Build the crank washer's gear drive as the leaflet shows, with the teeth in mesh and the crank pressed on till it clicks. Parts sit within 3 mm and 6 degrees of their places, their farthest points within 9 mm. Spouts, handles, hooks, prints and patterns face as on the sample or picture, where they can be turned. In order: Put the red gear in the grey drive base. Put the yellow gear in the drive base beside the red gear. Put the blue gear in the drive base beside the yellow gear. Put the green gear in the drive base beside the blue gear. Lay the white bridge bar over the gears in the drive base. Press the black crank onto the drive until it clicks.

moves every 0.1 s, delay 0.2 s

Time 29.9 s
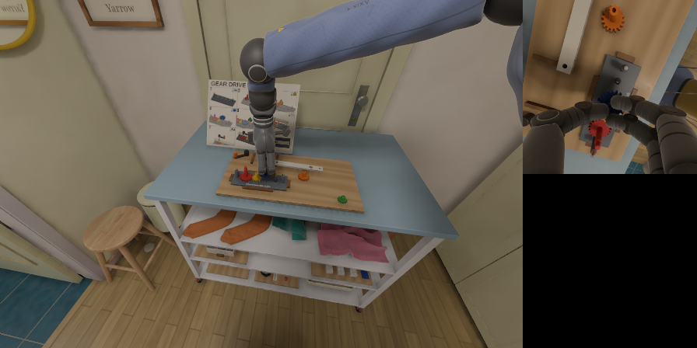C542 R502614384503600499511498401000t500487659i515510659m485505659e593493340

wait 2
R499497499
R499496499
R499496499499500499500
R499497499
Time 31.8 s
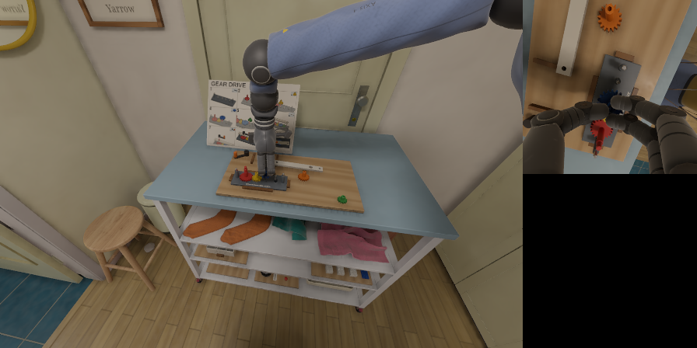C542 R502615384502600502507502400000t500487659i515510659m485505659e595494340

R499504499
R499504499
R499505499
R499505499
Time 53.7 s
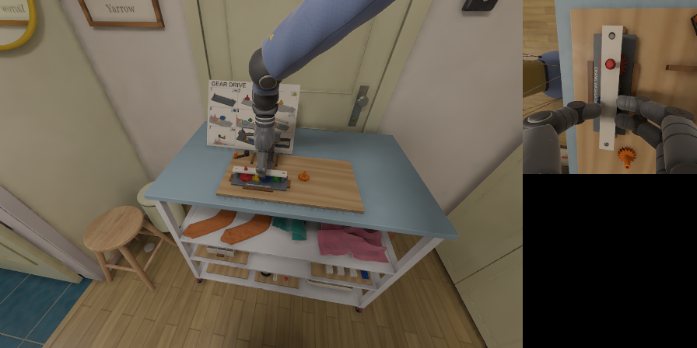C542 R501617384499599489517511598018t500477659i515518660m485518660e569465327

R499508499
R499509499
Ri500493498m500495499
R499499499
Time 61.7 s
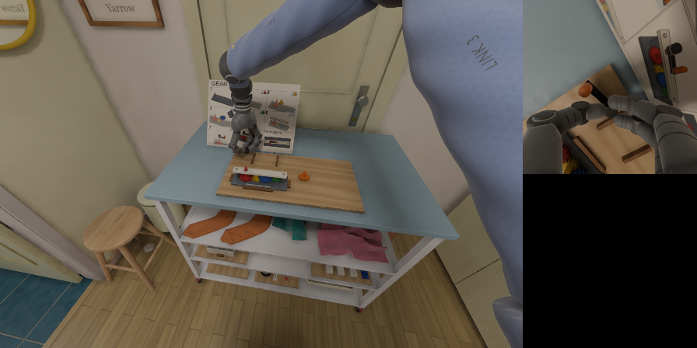C542 R482621424501600501576499565006t500483659i515506659m485517661e550490344

R500494493499518500500
R499493492500519499500
R499494492500519499500
R500494493500519499500i500489494
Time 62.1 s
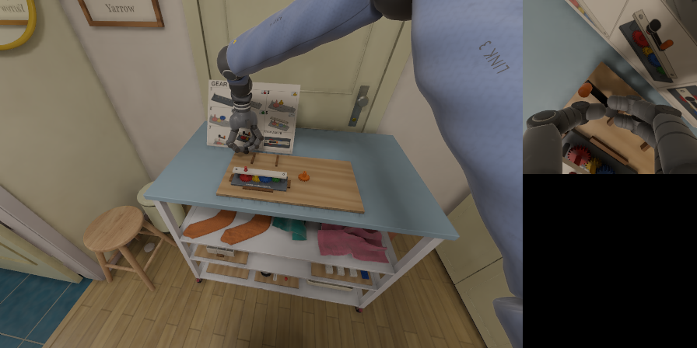C542 R482619421501600500592499540006t500483659i515505659m485517661e554492345

R501494492500519499500
R499494491500518500500
R500494490499519500500
R500494490499519499500
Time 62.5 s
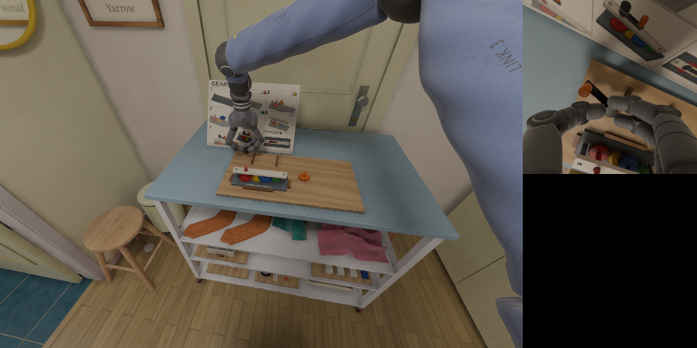C542 R483616418502600499599498512006t500483659i515506659m485517661e558493346

R500495490500519499500
R499495490500519499500
R500494490499519500500e506503501
R500494490499519500500e505499499
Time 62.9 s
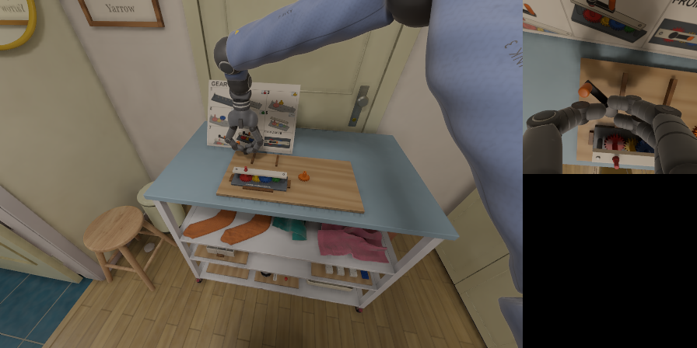C542 R483614414502600498598498483006t500483659i515506659m485517661e562494346

R500494489500519499500
R499495489500518499500
R499495489499518500500t500520487i500490495m500479487
R501495489499519500500
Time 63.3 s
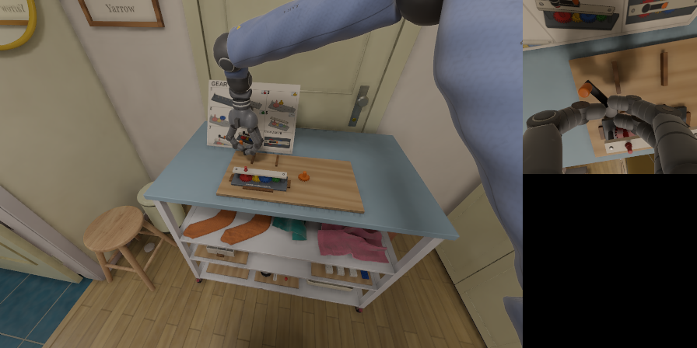C542 R483612410502600498589497455006t500483659i515506659m485517661e565494346

R500495489499519500500
R500495489499519500500
R499495489500519499500e505499499
R500495489500519499500e504497498
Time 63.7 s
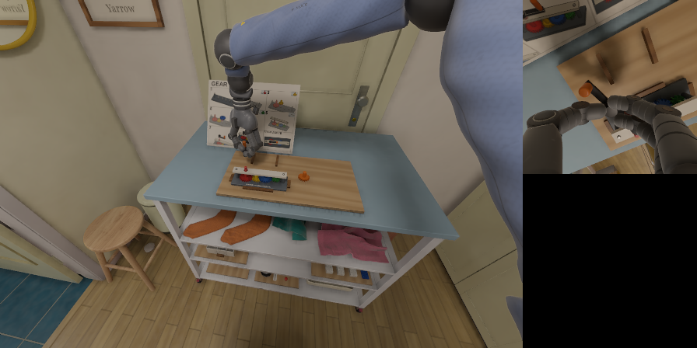C542 R483610405500600496573497431006t500483659i515506660m485517661e570496346

R499495489499519500500e506499499
R500496490499519500500e504494496
R500496489499518500500e504493496
R500496489500518500500
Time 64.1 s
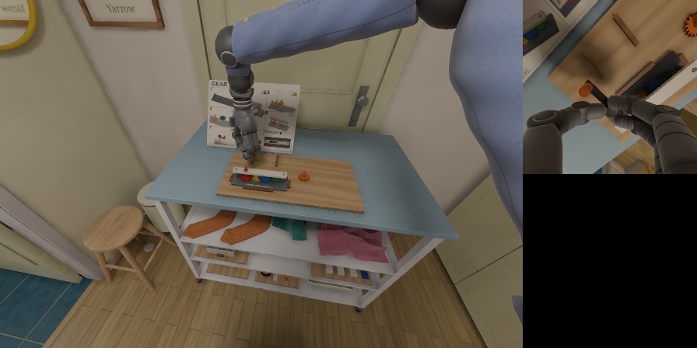C542 R484609401499600496549496413006t500483659i515506660m485517661e573493345

R500496490500519500500
R500497491499519500500i500490495m500478486
R500497491499519500500
R499497490499519500500e506500499
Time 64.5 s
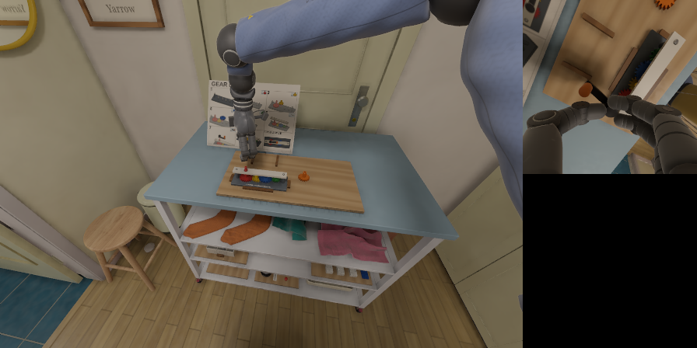C542 R484608397498600496522496403006t500483659i515506660m485517661e577494345

R499497490500519500500e502491495
R499497491500518500500e504495496
R500497492499518500500
R500498493499519500500
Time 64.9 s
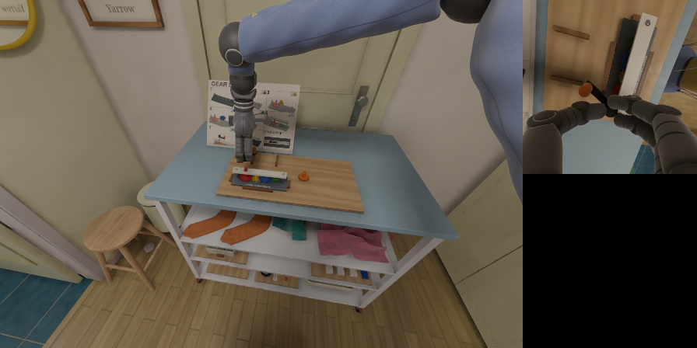C542 R484607393497600496494496400006t500483659i515506660m485517661e580492343

R499499493500519500500
R499499493500519500500
R499499493500519500500
R500500494500519500500i500491496m500478485
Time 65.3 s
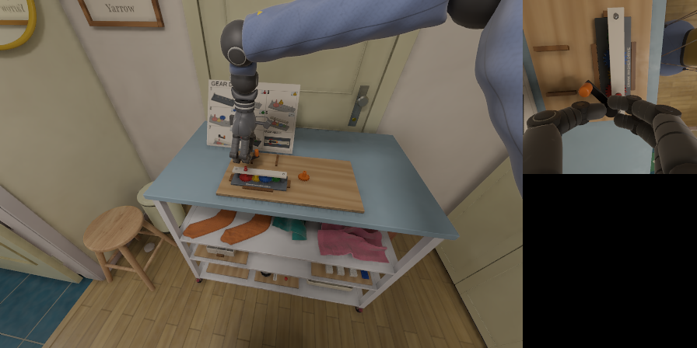C542 R484606390495600497465495407006t500483659i515506660m485517661e584495344

R499500494499519500500e505503501
R499500495499518500500e500491496
R499500496500518500500e501492496
R499500496500519500500e504502500
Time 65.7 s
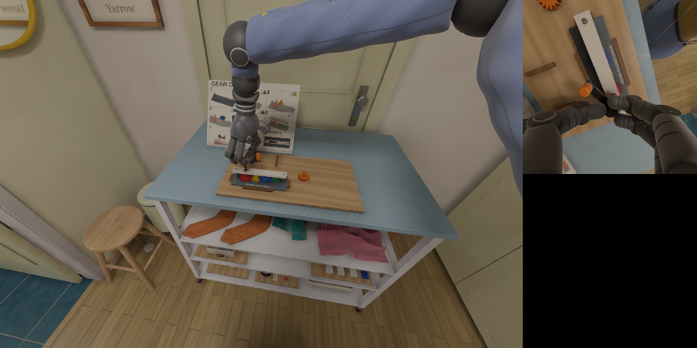C542 R485607388494600498439494421006t500483659i515506660m485517661e586495343

R500502498500518500500
R499502499500515500500
R499501499500511500500
R499499499500507500500t500518488i500492497
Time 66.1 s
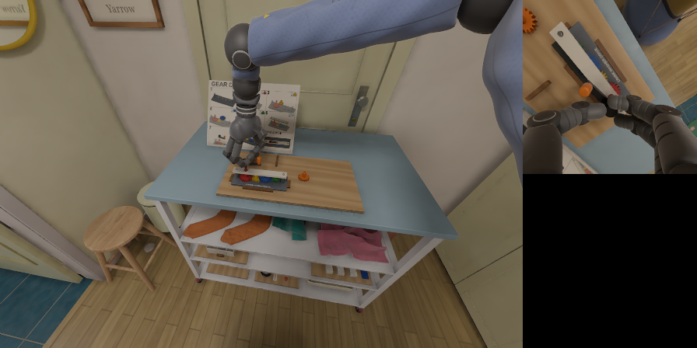C542 R485608387493600499421494439006t500483659i515506660m485517661e588496344

Rt500516489i500494498m500480487
Rt500514491i500496499m500482488
hold
hold
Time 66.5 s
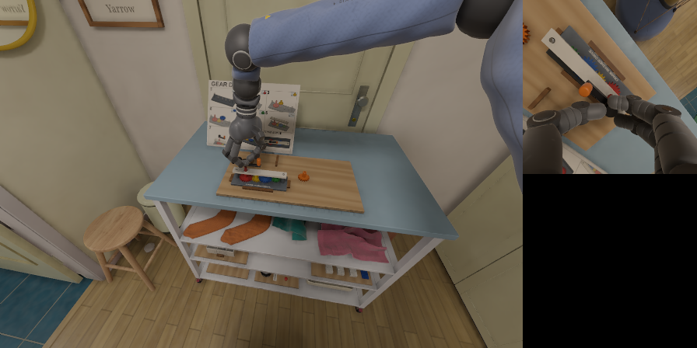C542 R485608387493600500417494445006t500483659i515506660m485517661e588497344

hold
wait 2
R499500498501500500500
R500501496501499500500
R500502494501498500500
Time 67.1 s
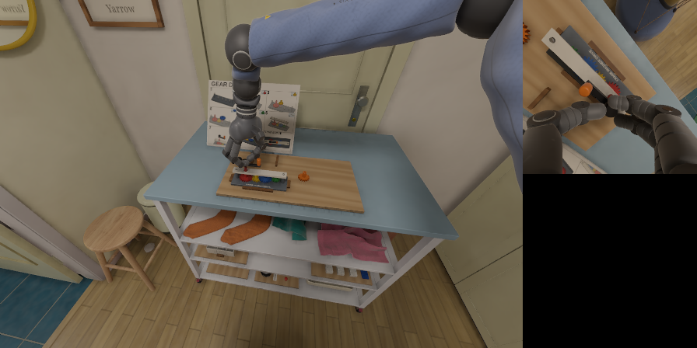C542 R485608387493600500417494444006t500483659i515506661m485517661e589497344

R500503495
R499503497501499499500
R499504499
R498505499
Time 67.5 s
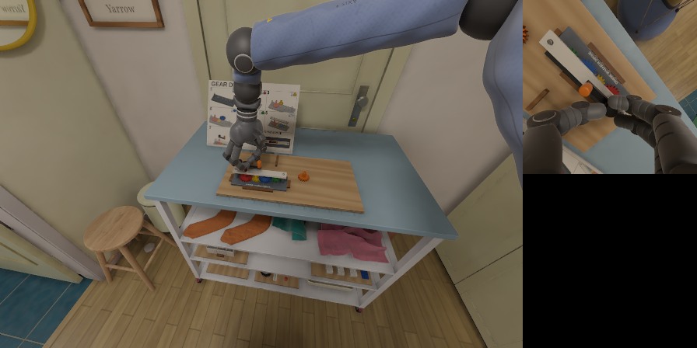C542 R485610385493600501418495443006t500483659i515506661m485517661e589498344

R499505499
R499505499
R499505499t500515491i500495498m500481487
R499507499t500518489i500492497m500479486
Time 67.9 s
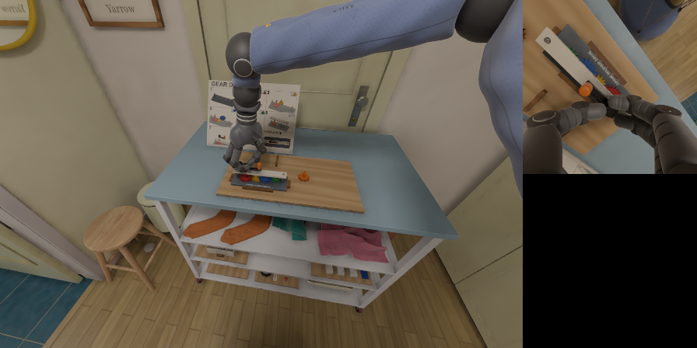C542 R485612386494600502418496442006t500483659i515506661m485517661e589499345

Rt500520488i500491496m500477485
R499499499i500486490m500481491
hold
Rt500519487m500481490
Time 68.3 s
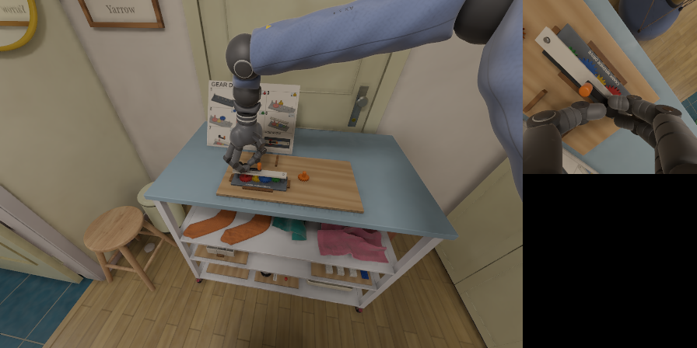C542 R485612386494600502418496442006t500483659i515506660m485517661e589499345

hold
hold
hold
R499500498t500516489i500490493m500483491
Rt500513492i500493495m500486493
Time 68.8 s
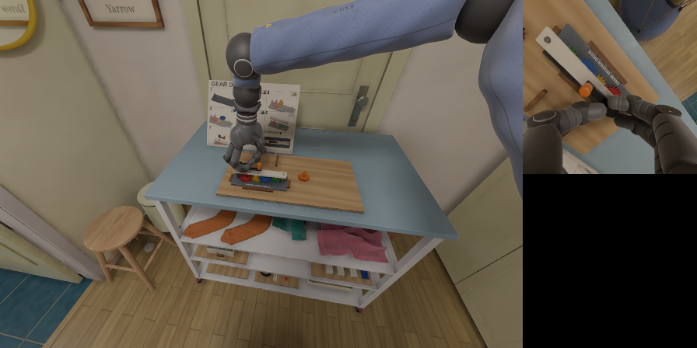C542 R485612386494600502418496442006t500483659i515506660m485517661e589499345

Rt500510494i500495497m500489494
Rt500507496i500497498m500491496
Rt500505497i500498499m500492497
Rt500504498i500499500m500493497
Rm500494497
Rt500503498i500500499
Rt500502499i500500499m500496498
R499499499t500501500i500499500m500499500
Rt500499500i500500501m500501500
R499498499t500498500i500502500m500502500
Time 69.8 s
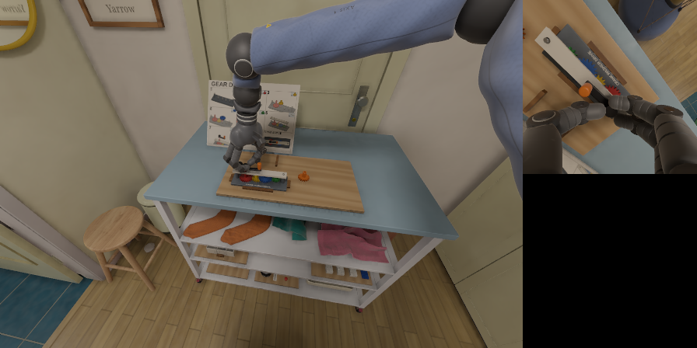C542 R485612385493600502418496442007t500482659i515507660m485517661e589499345

Rt500497500i500504500m500504500
R498497499t500496500i500505500m500505500
Rt500494500i500516500m500508499
R499497499t500497500i500513500m500504499
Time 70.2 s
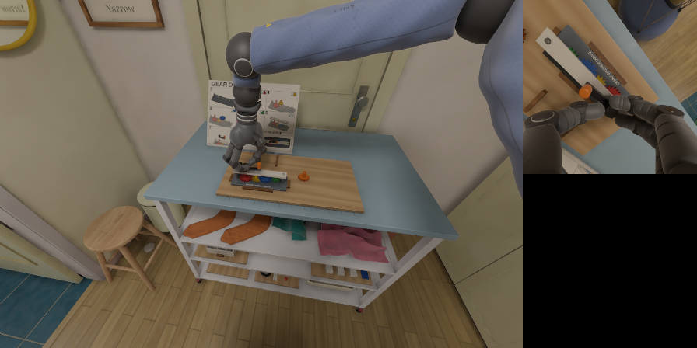C542 R485612385494600502418496442013t500480659i515510660m485520661e589499344

R499497499i500508500m500500499
hold
Rm500498500
hold
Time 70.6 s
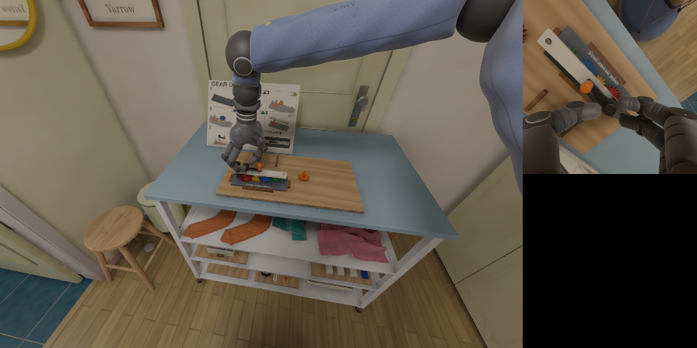C542 R485611385494600502418496442025t500476659i515522660m485524660e589498344

Rm500499500
R499498499t500496500i500504500m500503500
R499491499t500491500i500509500m500509500
R499483500m500508500
R498474500501500501500
R497469501504500502500
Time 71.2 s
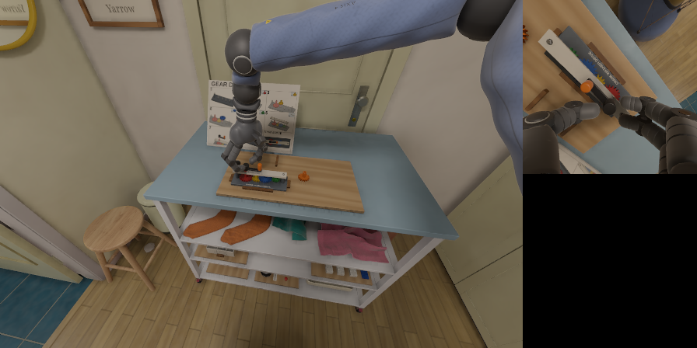C542 R485608385494600502418496442036t500470659i515528660m485528660e589496343

R497471504509500504500
R496477506514500506500e521490488
R496479508516500507500
R495479508517500507500
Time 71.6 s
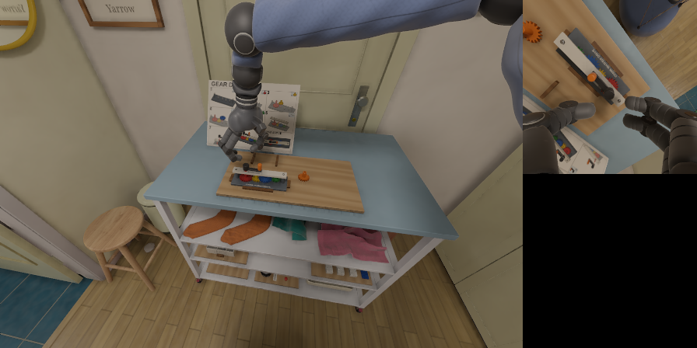C542 R485597387489599511419497442042t500467659i515531660m485531660e595491339

R495480508517500507500
R495480508517500508500
R495481508517500508500
R496482507516500507500
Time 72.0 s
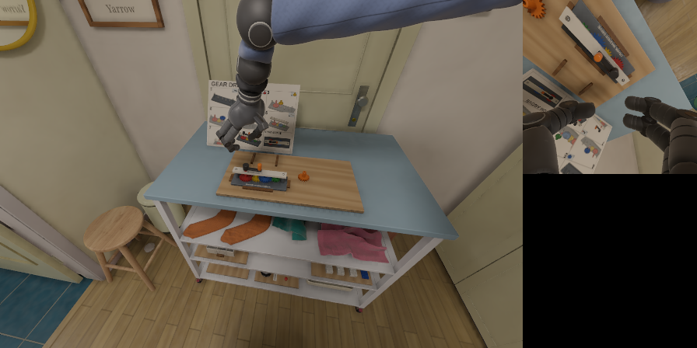C542 R482588392479591535418504442042t500467659i515531660m485531660e604489334

R496487504511500504500e511500495
R497493502506500503500e506500497
R498497501503500501500e505502500
hold
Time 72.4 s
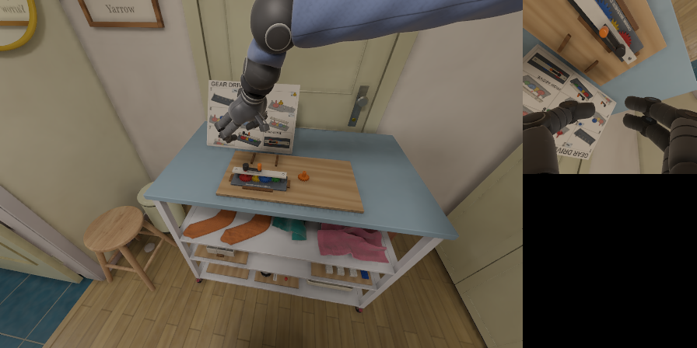C542 R481581395472581552418508443042t500467659i515531660m485531660e609488332

hold
hold
hold
hold
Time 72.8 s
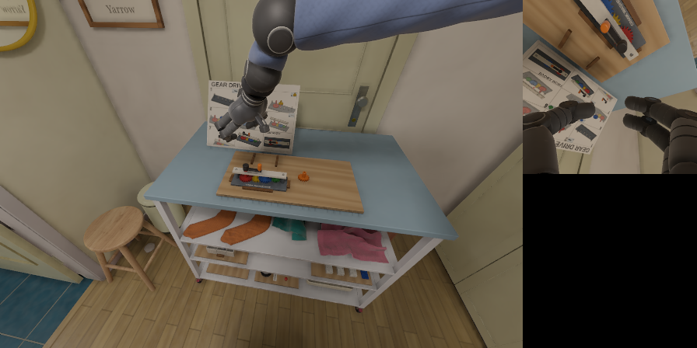C542 R481581395471579553418508444042t500467659i515531660m485531660e609488332

R498499499
hold
hold
hold
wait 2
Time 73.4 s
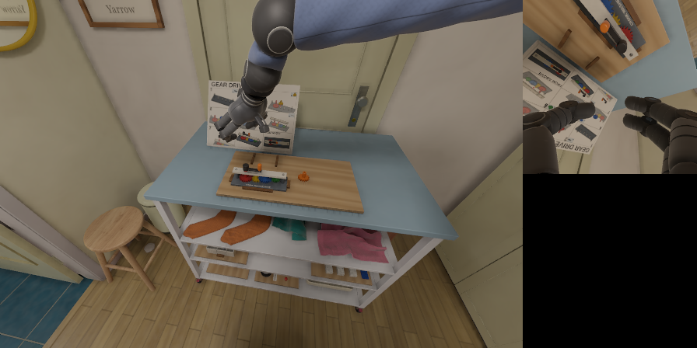C542 R481581395471580553418508444042t500467659i515531660m485531660e609488332

hold
hold
hold
hold
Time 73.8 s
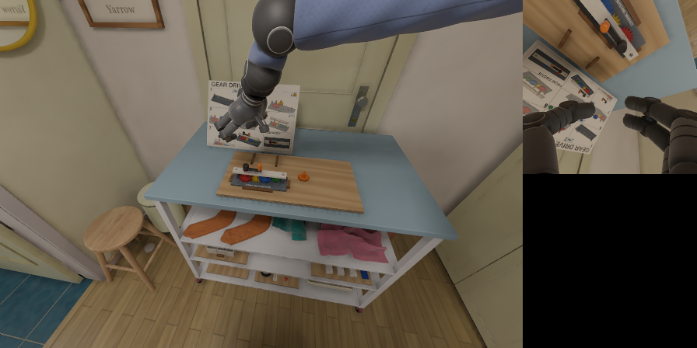C542 R481581395471580553418508444042t500467659i515531660m485531660e609488332

hold
hold
hold
hold
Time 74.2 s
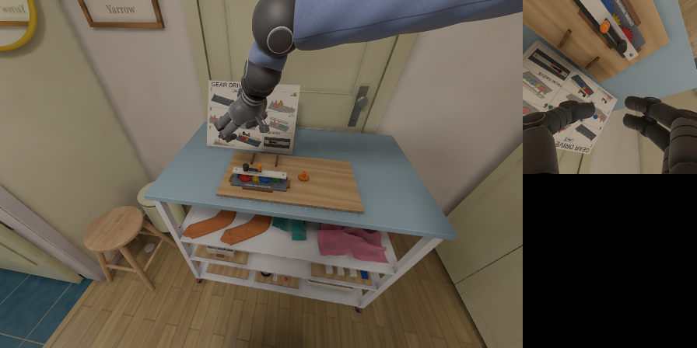C542 R481581395471580553418508444042t500467659i515531660m485531660e609488332

done
